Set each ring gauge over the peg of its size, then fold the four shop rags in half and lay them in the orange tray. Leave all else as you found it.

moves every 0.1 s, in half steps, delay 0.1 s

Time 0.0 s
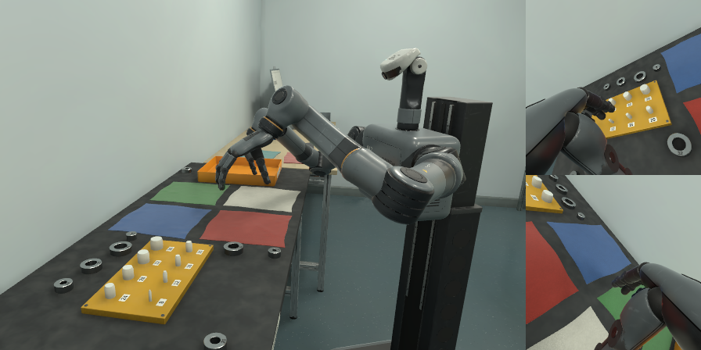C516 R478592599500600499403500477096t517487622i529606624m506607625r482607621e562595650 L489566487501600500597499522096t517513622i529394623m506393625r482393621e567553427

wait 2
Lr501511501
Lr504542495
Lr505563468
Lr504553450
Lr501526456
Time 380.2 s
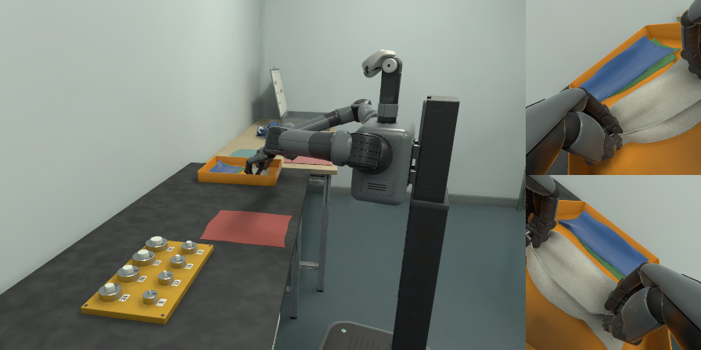C516 R501619714490599494401490509007t518537622i525560624m506561624r486558621e613545701 L491618672493599509597509477000t518455621i525442625m506445623r487449621e514556572

R496504501t501515495i499490497m500496498
Rt502521491i499488496m500493497
R496502501t502517492
Rt502516493i499489496r500499500
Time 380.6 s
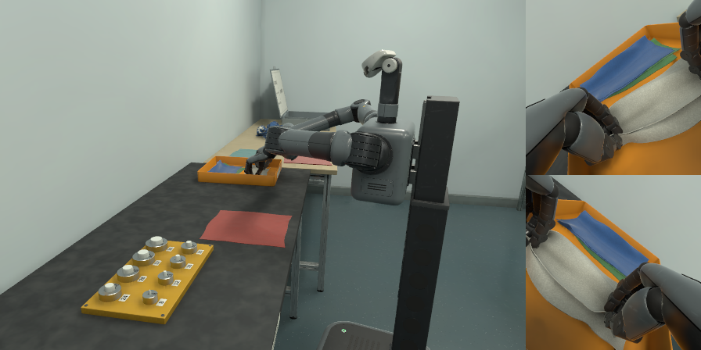C516 R500619714490599494401491509000t517543621i524556623m506558623r487555621e613545701 L491618673493599509597509477000t518455621i525442625m506445623r487449621e514556572

hold
Rt503516493m500495499
R498502501i499488496r500499500
hold
R498500501t503517492i499488495m500495498r500499500 L500502500
R496496501i499488495m500494498r500499500 L498498501
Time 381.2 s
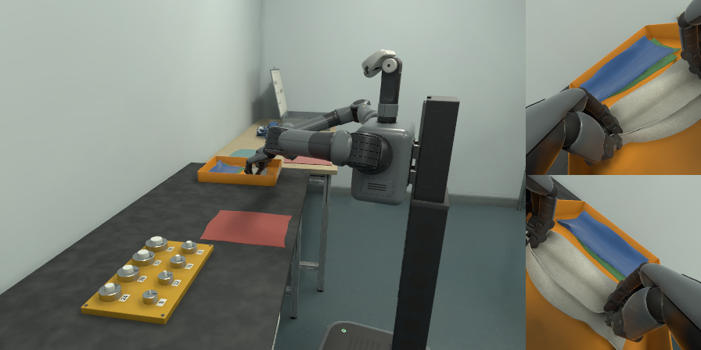C516 R500619714490599494401490509000t517544621i524555624m506557624r487554620e613545701 L491618673493599509597509477000t518455621i525442625m506445623r487449621e514556572

R494492502 L498494501
R494484502 L496488499
R494480502t503518492 L496482499
R494480500r500499500 L496480499
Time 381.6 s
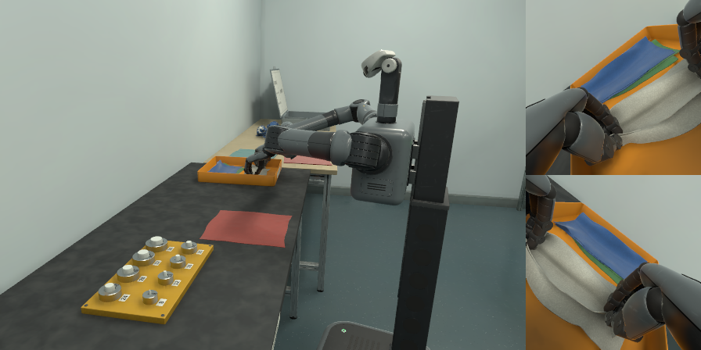C516 R499617715490599494401491509000t517544621i524555624m506556624r487553620e612545701 L491617673493599509597509477000t518455621i525442625m506445623r487449621e514556572

R494482500 L494480502
R492482502i499487495 L494482502
R494484502 L496486501
R496488501 L498488499
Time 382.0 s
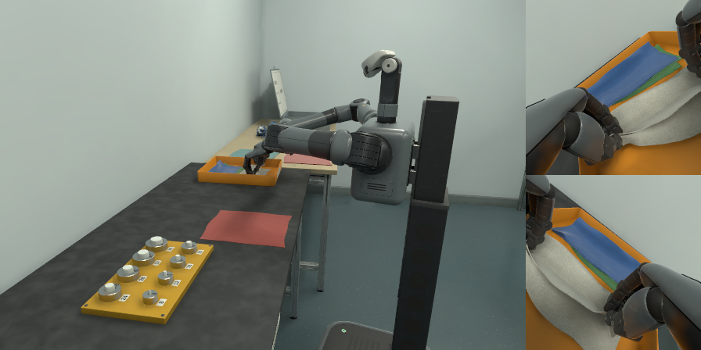C516 R497613715490599494401491509000t517544621i524555624m506557624r487552620e612544701 L490613673493599509597509477000t518455621i525442625m506445623r487449621e514554572

R498492501t503518492 L498492499
hold
hold
Rm500494497
Rr500499500
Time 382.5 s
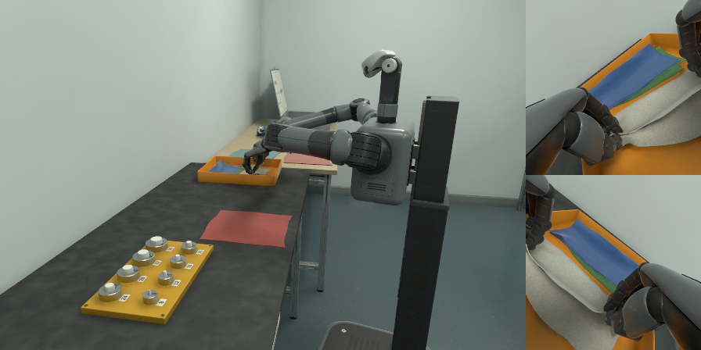C516 R497611715490599494401491509000t517544621i524555624m506557624r487552620e611544700 L489611673493599509597509477000t518455621i525442625m506445623r487449621e514553571

hold
R498498501 L500498500
R492494500 L498496501e500492500
R486488502 L494494500e500492500
R480484501 L488490501e500494500
R476482503 L486488502e500494500
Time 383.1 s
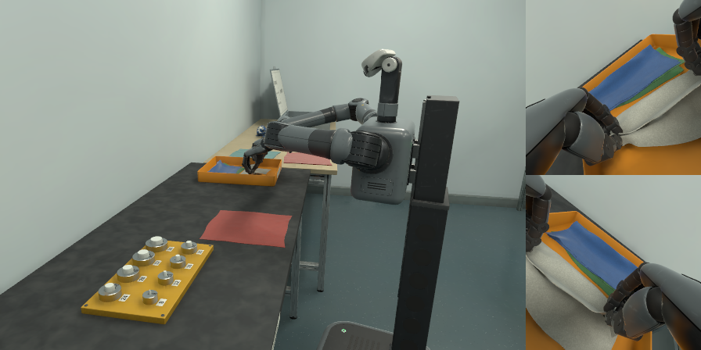C516 R495610715490599494401491509000t517544621i524555624m506557624r487551620e610543700 L489610673493599509597509477000t518455621i525442625m506445623r487449621e514552572

R474480505 L488488501
R474480505 L488488501
R476480504 L488488501
R476478503 L488488503
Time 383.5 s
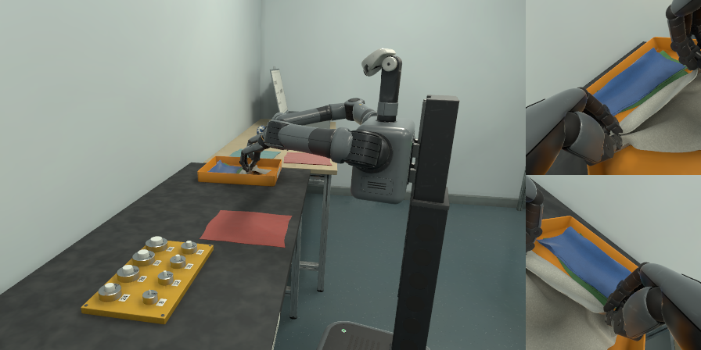C516 R489606716490599494401491509000t517544621i524555624m506557624r487551620e605543700 L486608674493599509597509477000t518455621i525442625m506445623r487449621e514551572

R476480504 L488488503
R476480504 L488488501
R478482504 L490488501
R480484503 L490490501
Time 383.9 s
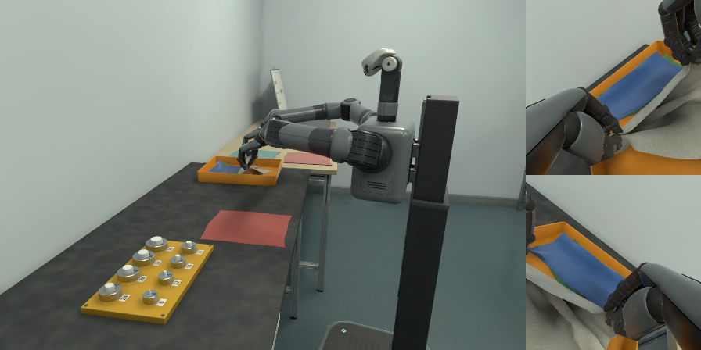C516 R484601717490599494401491509000t517544621i524555624m506557624r487551620e600544699 L483605674493599509597509477000t518455621i525442625m506445623r487449621e514550572

R484488502 L492494500
R490490503 L496496499
hold
hold
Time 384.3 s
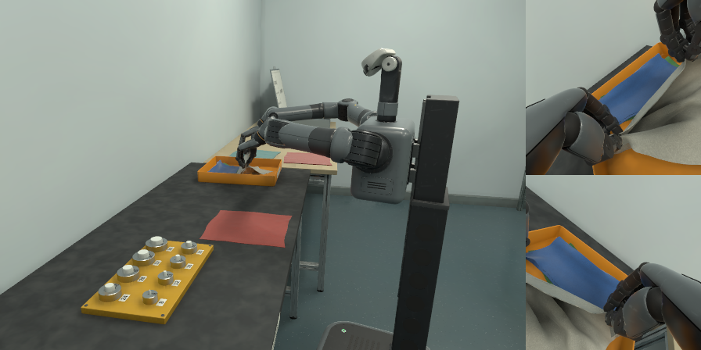C516 R481599718490599494401491509000t517544621i524555624m506557624r487551620e597544699 L482604674493599509597509477000t518455621i525442625m506446623r487449621e514550572

R500500500499500498500
hold
hold
hold
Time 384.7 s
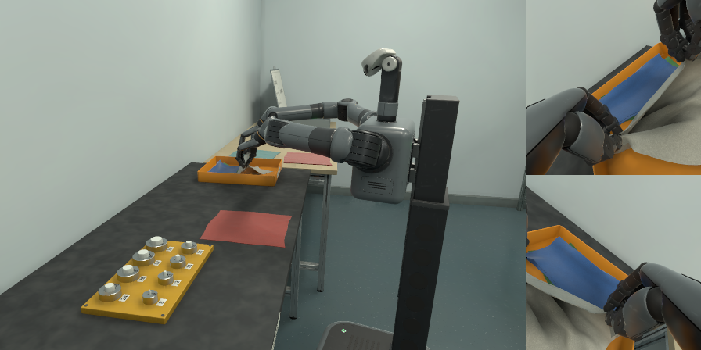C516 R481599718491599494401492509000t517544621i524555624m506557624r487551620e596544698 L482604674493599509597509477000t518455621i525442625m506446623r487449621e514550572

R502500499
R504502499 L504504499
R508506500 L508510498
R512510499 L513516496
R516512498 L517518495
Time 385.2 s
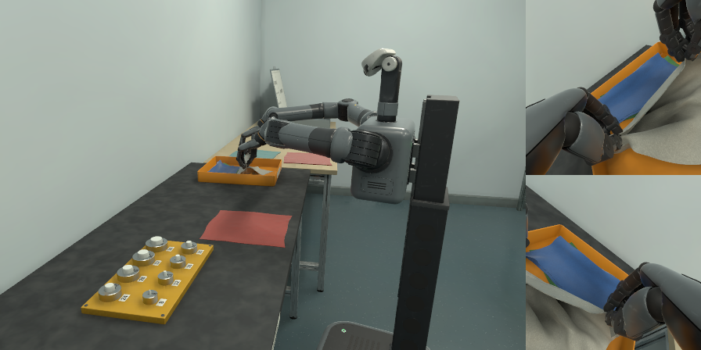C516 R482600718491599494401492509000t517544621i524555624m506557624r487551620e597544699 L483605674493599509597509477000t518455621i525442625m506446623r487449621e514550572

R516512498 L520520497
R516512498 L520518497
R518512497 L519518495
R518512499 L519518495
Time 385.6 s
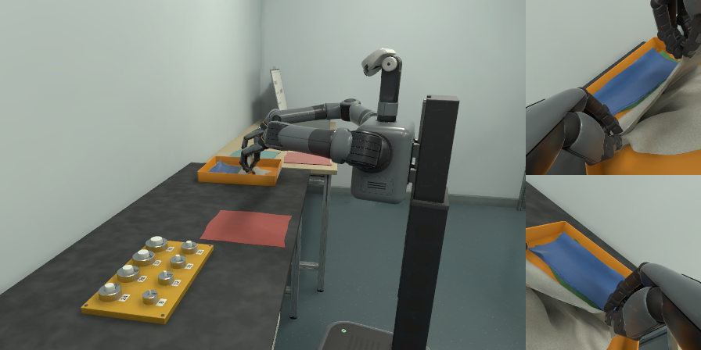C516 R486603717491599494401492509000t517544621i524555624m506557624r487551620e601544700 L487610674493599509597509477000t518455621i525442625m506446623r487449621e514553572

R520512497 L521518494
R522514496 L522516496
R524514497 L519514495
R524512497 L522514496
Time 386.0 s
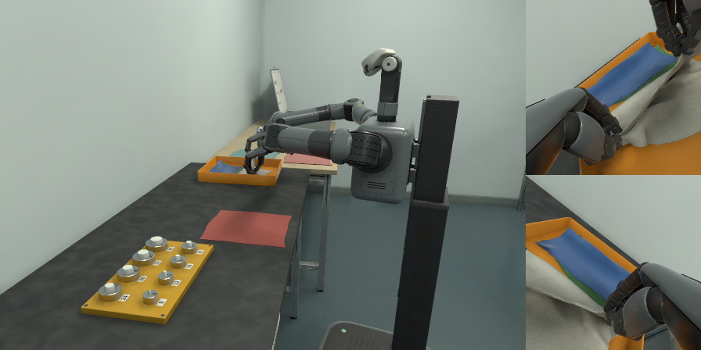C516 R489606716491599494401492509000t517544621i524555624m506557624r487551620e605544700 L491613673493599509597509477000t518455621i525442625m506446623r487449621e514554572

R524512496 L519514495
R520510497 L517512495
R516508498 L513510496e501498502
R510506499 L510506497
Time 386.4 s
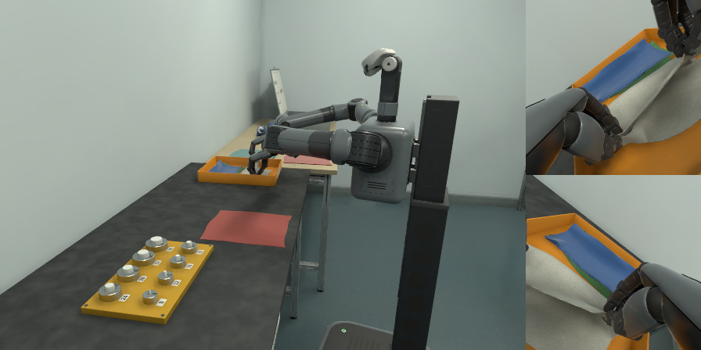C516 R494608715491599494401491509000t517544621i524555624m506557624r487551620e609544700 L495616672493599509597509477000t518455621i525442625m506446623r487449621e514555571

R506502500 L506502498
hold
hold
hold
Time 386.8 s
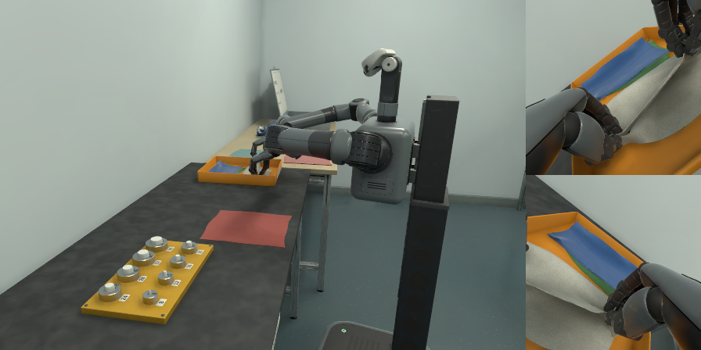C516 R496609715491599493401492509000t517544621i524555624m506557624r487551620e611544701 L496617672493599509597509477000t518455621i525442625m506446623r487449621e514555572

R504502499501500498500 L499500498499500498500
R510504497500500494500 L499500498499500496500
R515504496500500492500 L499500498498500494500
R519504495499500490500 L501500498498500492500
R521508494499500488500 L499500498498500492500
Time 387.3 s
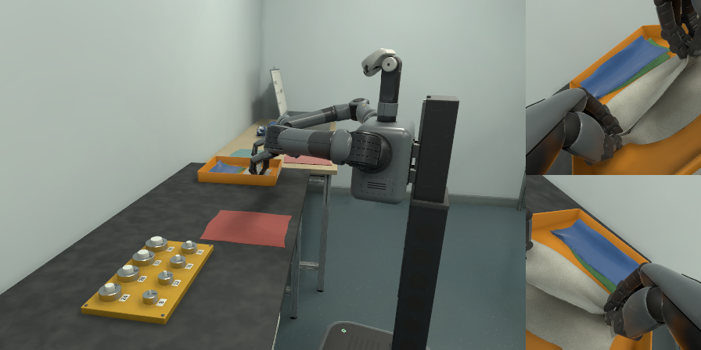C516 R498610715495600494401495509000t517544621i524555624m506557624r487551620e611543701 L497617672496600508597506477000t518455621i525442625m506446623r487449621e513555571

R521510492498500486500 L499500498498500492500
R519510493498500486500 L499500498498500494500
R517512493498500486500 L501502498
R515514494500500485500 L501502498
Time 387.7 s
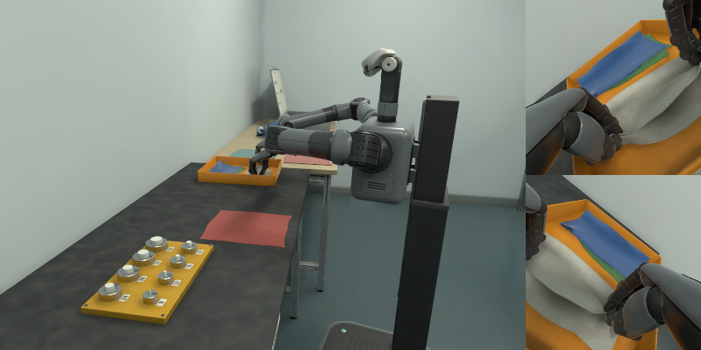C516 R503612713504600492401505509000t517544621i524555624m506557624r487551620e611543700 L497617671501600507597501477000t518455621i525442625m506446623r487449621e513555571

R513514496500500485500i499486494e489496499 L501502498
R511514495498500486500e487492497
R511514495499500488500e487498499 L501500498
R509512495499500490500 L501500498
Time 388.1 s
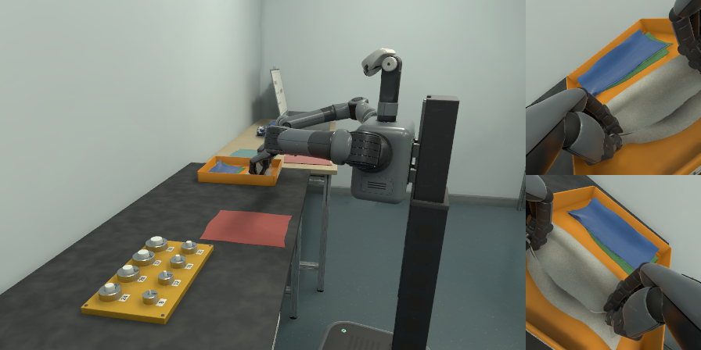C516 R506615712515599492402515509000t517545621i524555624m506557624r487551620e609542700 L497617671501600507597500477000t518455621i525442625m506446623r487449621e513555571

R506508498500500494500
hold
R500500500499500498500
hold
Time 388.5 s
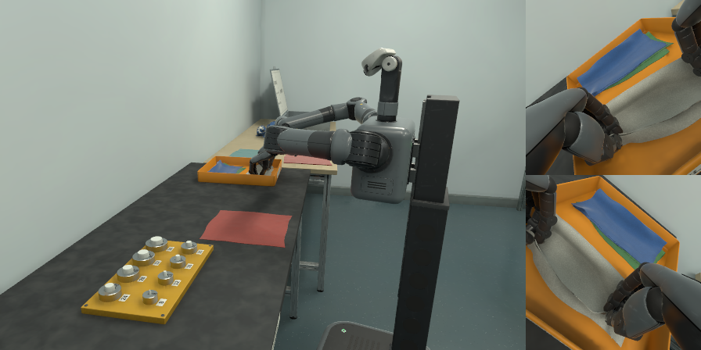C516 R508617712520598492403521509000t517545621i524555624m506557624r487551620e608543700 L497617671501600507597500477000t518455621i525442625m506446623r487449621e513555571

hold
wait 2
Rt502512495i499490496m500495498r500502501 Lt501488495i499513495m500504498r500499500
Rt501499500i500498499m500499500r499506501 Lt499501500i500505498m500499500r499494500
R498500499t500491502i500503500m500503500r499508500 L498500499t499510502i500499499m500495501r499493500
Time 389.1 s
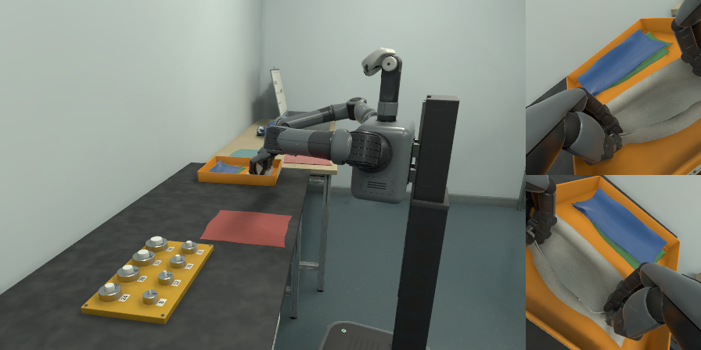C516 R508617712520598491403521509000t517544621i524556624m506557624r487552621e607543700 L497617671501600507597500477000t518455621i525442625m506446623r487449621e513555571

Rt500489502i500504500m500503500 Lt499511502r499493500
R496500501t501486502i501507500m500506500r499507500 L496500499t499514502i501494500m500492501r499493500
R496498501t500493501i500504500m500503501r500503500 Lt499507502i500496501m500496501
Rt500494501i500505501m500505501r500505500 L498500501t500506501i500495501m500495501r499494500
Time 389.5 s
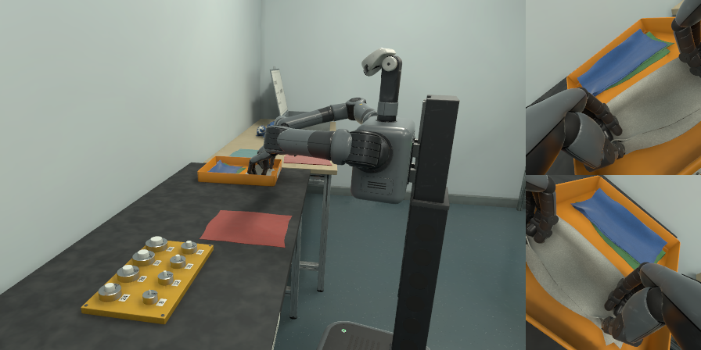C516 R507617712520598491403521509012t517532623i525561624m506561624r486561621e607543700 L496617670501600507597500477012t517468623i525439624m506439624r486440621e513555571

R498500501t500498500i500503500 Lt500502500m500497500
R498500501t500497500i500504500m500504500r500504500 Lt500503500i500497500m500497500r500496500
R498500501 L498500501i500498500
hold
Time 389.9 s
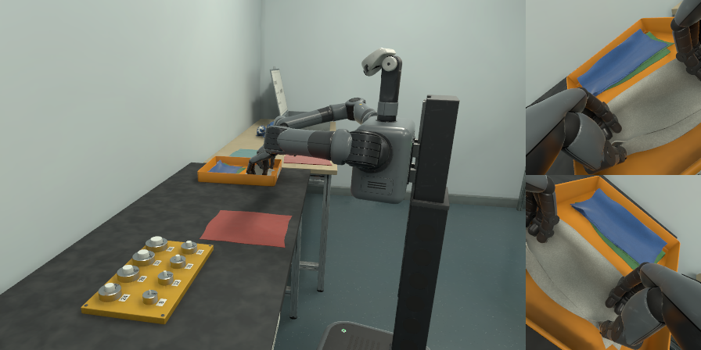C516 R506617712520597491403521509020t517528624i525565624m506565625r486565621e606543700 L496617671501600507597500477020t517472624i525435625m506435625r486434621e513555571

Rr500501500 L500500500m500499500
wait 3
R498492499 L500492500
R496484499 L498484501
R494478500 L494476500
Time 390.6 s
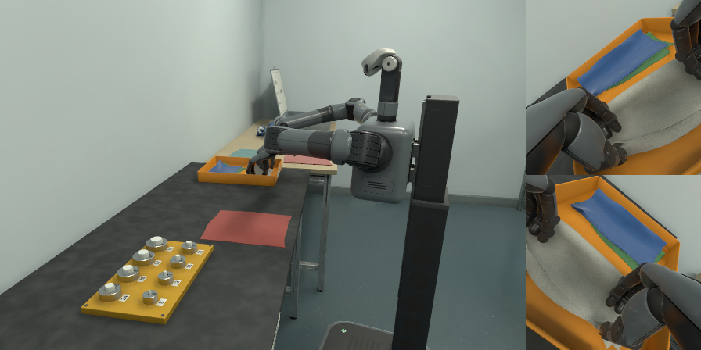C516 R506616712520597491403521509022t517528624i525566624m506566625r486566621e606543700 L496617671501600507597500477022t516473624i525434625m506434625r486434621e513555571

R492476502501500502500 L490476501
R494480502501500510500 L492482502501500504500
R496490501501500518500 L495488504502500508500
R498496501503502524500 L497494503503502510500
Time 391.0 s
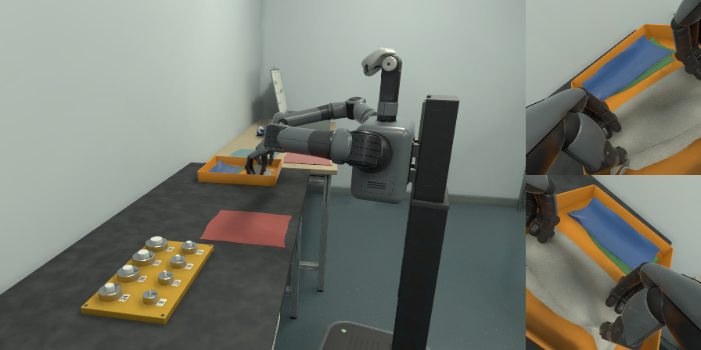C516 R504612712517598492402518509022t517528624i525566624m506566625r486566621e607542700 L494612671500600507597501477022t516473624i525434625m506434625r486434621e513553570

R496496501503502524500 L495496504503502512500
R496498501503500524500 L492496502503500512500
R494500502503500524500 L490498503503500510500
R494500502502502522500 L492498502503502510500
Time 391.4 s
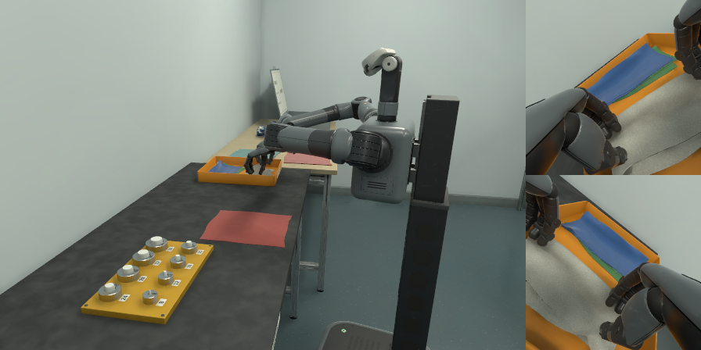C516 R503611713500600493400500510022t517528624i525566624m506566625r486566621e614542700 L493611672492599509597510476022t516473624i525434625m506434625r486434621e513553571

R494500502501502520500 L495498504503502510500
R496500501500500516500 L494500502502500508500
R498500501501500512500 L496500501
L498500501501500502500
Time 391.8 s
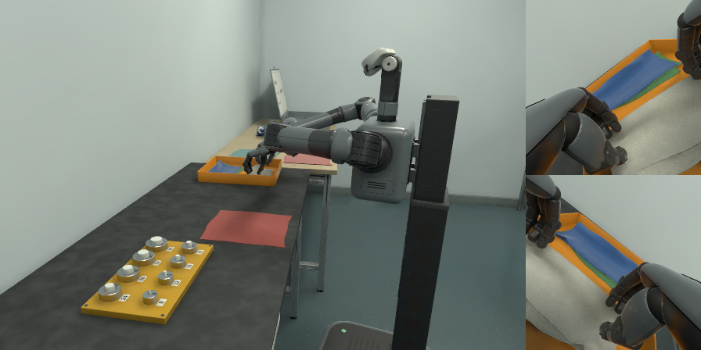C516 R501611713485599494402485510022t517528624i525566624m506566625r486566621e618542700 L491611673486598511596517476022t516473624i525434625m506434625r486434621e513553571

hold
hold
R504508499 L504508499e501496502
R506518498 L506518498
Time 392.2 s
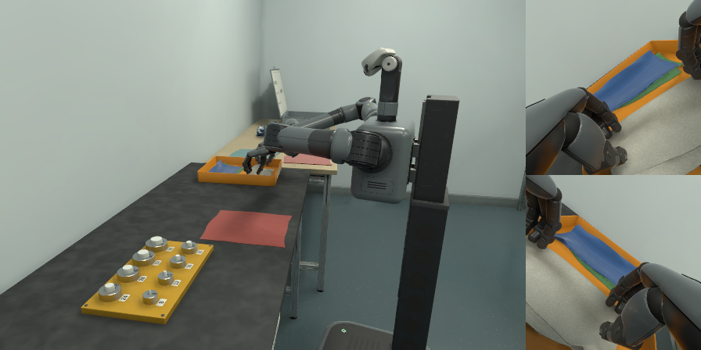C516 R501611713482598495402483511022t517528624i525566624m506566625r486566621e619542700 L491611673485598511595517476022t516473624i525434625m506434625r486434621e513553571

R508522498 L506522498
R506520498 L504522499
R504522499 L502522499
R501522498 L502518499
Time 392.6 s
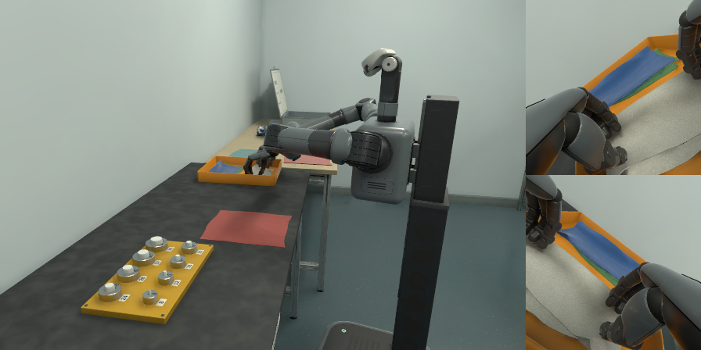C516 R502615713482598495402483511022t517528624i525566624m506566625r486566621e619543701 L492615672485598511595517476022t516473624i525434625m506434625r486434621e513554571

L500512500
R500504500
hold
hold
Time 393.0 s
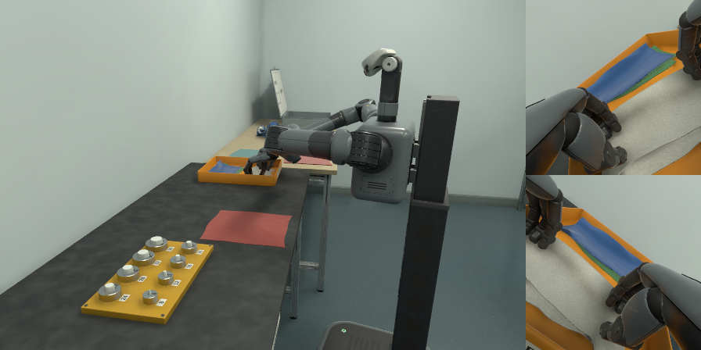C516 R503618713482598495402483511022t517528623i525566624m506566625r486566621e619544701 L492618673485598511595518476022t517473624i525434625m506434625r486434621e514556572

Lt500500499
Rt500496500i500502500m500502500r500503500 Lt501502499i500498500m500499500r500499500
R498502501 L498502499t501503500i500497500m500497500r500497500
R494502502t500495500i500503500m500503500 L494500500t500503500m500498500r500498500
R494502500t500492500i500504500m500504500r500503500 L492500502t500506500i500496500m500496500r500496500
R494502500t500493501i500503500m500503500 Li500498500m500498500r500498500
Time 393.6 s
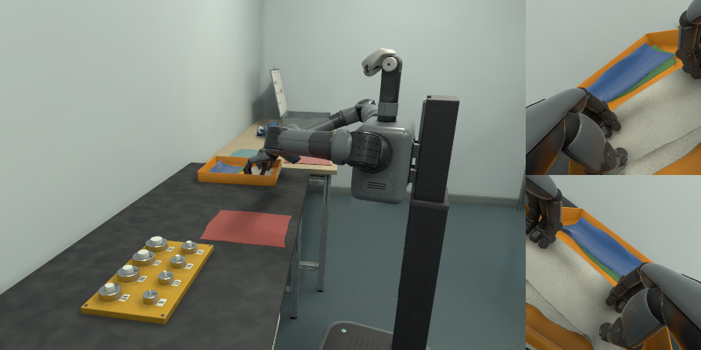C516 R502618713482598495402483510027t517525623i525569624m506569625r485569621e618545701 L491618672485598511595517476027t517475623i525432625m506432625r485431621e514556571

R494502502t500491500i500505500m500505500r500505500 L494500502t500508500i500495500m500495500r500495500
R494502502t500492501i500503500m500503500r500503500 L494500502t500506500i500498500m500498500r500498500
R494502502t500490500i501505500m500505500r500505500 L494500502t500509500i501494500m500494500r499494500
R494502502i500503500m500503500r500503500 L494500502t500506500i500498500m500498500r500498500
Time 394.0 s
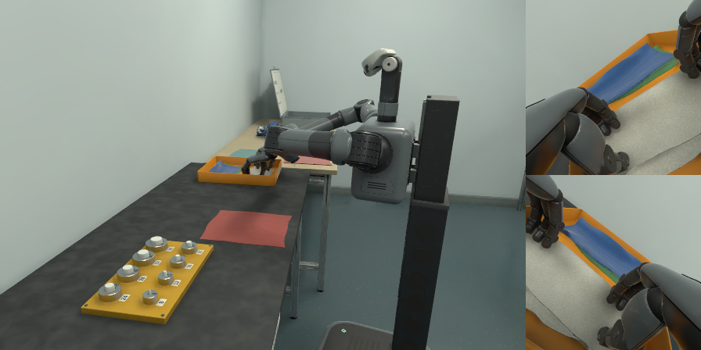C516 R501617713482598495402483510036t517520623i526573624m506573625r485573621e617545701 L490617673485598511595517476036t517480623i526428625m506428625r485427621e514556572

R494502502t500489500i501507500m500505500r500505500 L494500502t500510500i501494500m500494500r499494500
R494502502t500492500i500503500m500503500r500503500 L494502502t500506501i500497500m500497500r500497500
R494502502t500489500i501506500m500506500r500505500 L495502504t499509500i501494500m500494500r499494500
R496504501t500492500i500503500m500503500 L495502504t499505500i500497500m500497500r500497500
